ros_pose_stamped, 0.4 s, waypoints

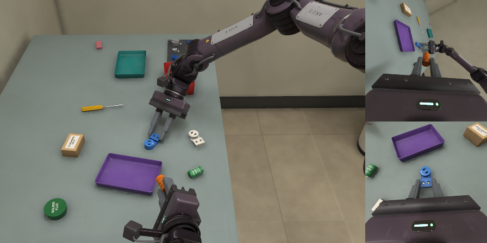R 457 -540 819, 51 55 -66, 73 -68 0, 29. L 477 -211 977, 4 -96 -29, -43 -28 86, 20. Camera 533 277 1606, -14 -73 -67, -98 19 0
right_pose: {position: {x: 0.4574, y: -0.5405, z: 0.8188}, orientation: {x: -0.836, y: -0.365, z: -0.376, w: 0.164}}
right_gripper: {position: 0.0290}
left_pose: {position: {x: 0.4771, y: -0.2106, z: 0.9773}, orientation: {x: 0.786, y: -0.163, z: 0.146, w: 0.579}}
left_gripper: {position: 0.0199}

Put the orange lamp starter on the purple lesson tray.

right_pose: {position: {x: 0.4569, y: -0.5409, z: 0.8188}, orientation: {x: -0.836, y: -0.365, z: -0.376, w: 0.163}}
right_gripper: {position: 0.0460}
left_pose: {position: {x: 0.4767, y: -0.2110, z: 0.9775}, orientation: {x: 0.786, y: -0.165, z: 0.146, w: 0.577}}
left_gripper: {position: 0.0004}
